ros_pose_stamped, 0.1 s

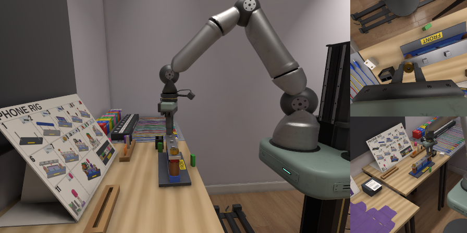R 501 -109 915, 0 -1 -100, 26 96 0, 27. Base. Camera 548 654 1129, -9 -98 -20, -100 9 -1
pose: {position: {x: 0.5008, y: -0.1086, z: 0.9149}, orientation: {x: 0.134, y: 0.991, z: -0.003, w: 0.002}}
gripper: {position: 0.0269}
base: {forward: 0.0000, left: 0.0000, turn_left: 0.000}

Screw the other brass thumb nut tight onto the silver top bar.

pose: {position: {x: 0.5008, y: -0.1087, z: 0.9149}, orientation: {x: 0.183, y: 0.983, z: -0.003, w: 0.002}}
gripper: {position: 0.0000}
base: {forward: 0.0000, left: 0.0001, turn_left: 0.000}
